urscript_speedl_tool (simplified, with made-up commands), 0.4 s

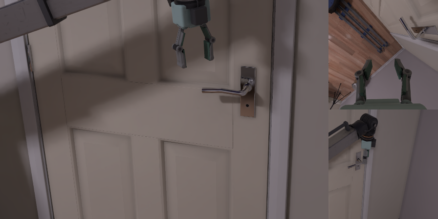R 55 378 1203, 7 100 5, 90 -8 43, 59. Camera 1469, -2 39 92, 100 4 0

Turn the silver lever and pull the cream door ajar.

speedl(in_tool([0.087, 0.049, 0.080, -0.29, -0.02, -0.60]), a=5)
rq_move(108)
